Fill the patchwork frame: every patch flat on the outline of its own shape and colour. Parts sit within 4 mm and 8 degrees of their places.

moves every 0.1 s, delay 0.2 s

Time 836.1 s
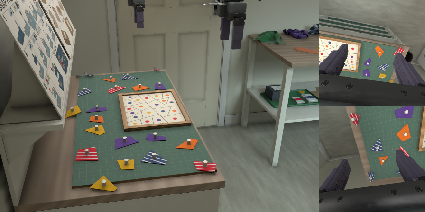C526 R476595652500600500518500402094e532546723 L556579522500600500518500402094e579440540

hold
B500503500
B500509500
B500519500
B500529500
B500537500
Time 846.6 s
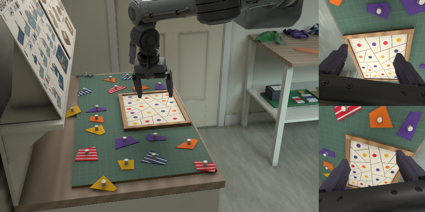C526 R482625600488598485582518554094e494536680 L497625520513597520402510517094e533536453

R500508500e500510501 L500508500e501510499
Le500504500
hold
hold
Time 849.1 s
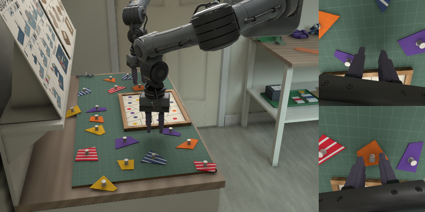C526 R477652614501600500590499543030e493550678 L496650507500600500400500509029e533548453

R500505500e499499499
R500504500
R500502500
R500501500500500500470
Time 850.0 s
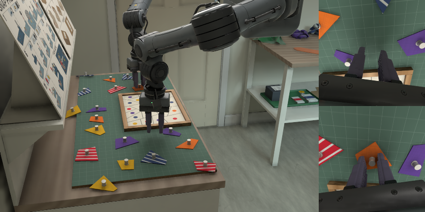C526 R477655614500600500590500543011e492551677 L496650507500600500400500509029e533549453

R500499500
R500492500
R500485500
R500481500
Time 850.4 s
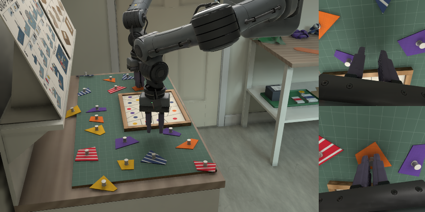C526 R477652614500600500590500543010e492550677 L496650507500600500400500509029e533549453

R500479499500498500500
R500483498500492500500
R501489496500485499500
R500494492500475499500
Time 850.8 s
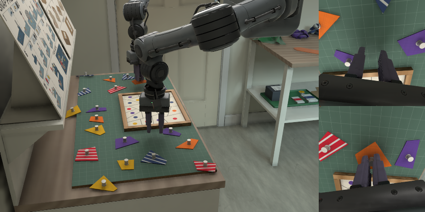C526 R477645613499600500588501548010e493546678 L496650507500600500400500509029e533549453

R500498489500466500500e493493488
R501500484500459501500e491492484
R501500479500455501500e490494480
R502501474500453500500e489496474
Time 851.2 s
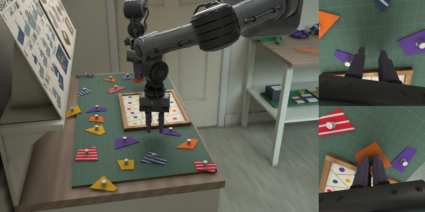C526 R477643607500600500547500588010e490543673 L496650507500600500400500509029e533548453

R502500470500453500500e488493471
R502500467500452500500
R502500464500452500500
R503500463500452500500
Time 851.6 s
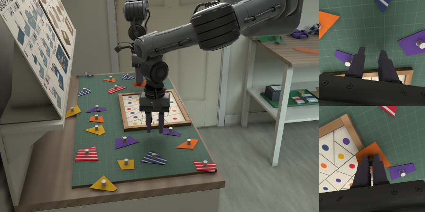C526 R478643595500600500485500599010e485541660 L496650507500600500400500509029e533548453

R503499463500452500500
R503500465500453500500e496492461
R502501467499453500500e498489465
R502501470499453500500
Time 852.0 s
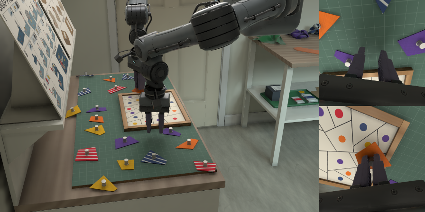C526 R480643579500600501423500563010e483538643 L496650507500600500400500509029e533548453

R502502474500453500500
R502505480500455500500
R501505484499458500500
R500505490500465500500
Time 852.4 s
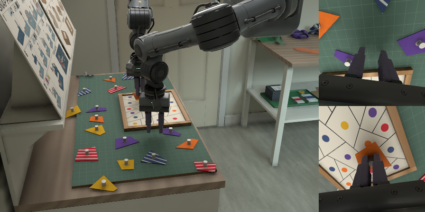C526 R481645568500600500400500497010e483535630 L496650507500600500400500509029e533549453

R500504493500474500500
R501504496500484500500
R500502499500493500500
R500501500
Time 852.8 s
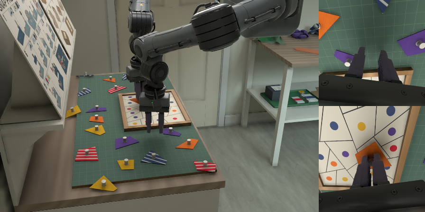C526 R481647564500600500410500457010e484533624 L496650507500600500400500509029e533549453

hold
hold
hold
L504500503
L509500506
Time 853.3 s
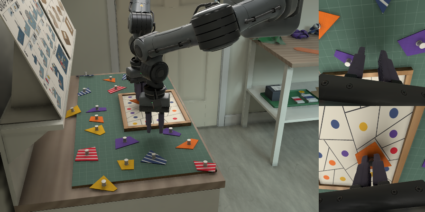C526 R481647564500600500410500456010e484534624 L496650507500600500400500509029e533549453

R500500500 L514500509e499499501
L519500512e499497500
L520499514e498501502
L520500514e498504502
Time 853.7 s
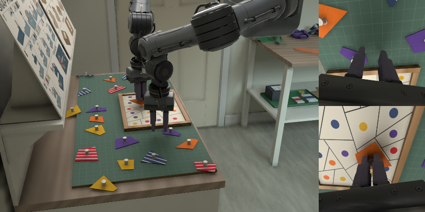C526 R481647564500600500410500456010e484533624 L502650511500600500400500509029e533548453

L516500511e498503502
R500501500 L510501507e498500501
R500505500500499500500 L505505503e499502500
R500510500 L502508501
